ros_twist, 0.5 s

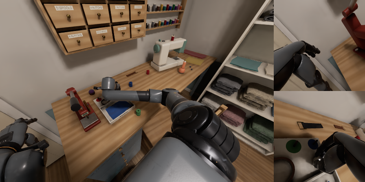R 615 -262 32, 1 0 -100, 71 -71 1, 8, tips 17 34 123, 25 58 124, 6 59 124, -13 53 121. L 518 167 156, 43 0 -90, -90 1 -43, 96, tips 17 13 122, 29 -106 123, 6 -107 125, -18 -107 121. Base. Head -41 43. Camera 112 -54 554, 55 -48 -69, -66 -75 0

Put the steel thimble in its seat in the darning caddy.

right_twist: {linear: {x: 0.000, y: 0.000, z: 0.000}, angular: {x: 0.00, y: 0.00, z: 0.00}}
right_gripper: {position: 0.012}
right_thumb: {thumb_x: -0.001, thumb_y: -0.025, thumb_z: 0.007}
right_index: {index_x: 0.000, index_y: 0.014, index_z: 0.004}
right_middle: {middle_x: 0.000, middle_y: 0.015, middle_z: 0.005}
right_ring: {ring_x: 0.000, ring_y: 0.004, ring_z: 0.000}
left_twist: {linear: {x: 0.000, y: 0.000, z: 0.000}, angular: {x: 0.00, y: 0.00, z: 0.00}}
left_gripper: {position: 0.096}
left_thumb: {thumb_x: 0.000, thumb_y: 0.000, thumb_z: 0.000}
left_index: {index_x: 0.000, index_y: 0.000, index_z: 0.000}
left_middle: {middle_x: 0.000, middle_y: 0.000, middle_z: 0.000}
left_ring: {ring_x: 0.000, ring_y: 0.000, ring_z: 0.000}
cmd_vel: {linear: {x: 0.000, y: 0.000}, angular: {z: 0.000}}
head: {pan: 0.00, tilt: 0.00}
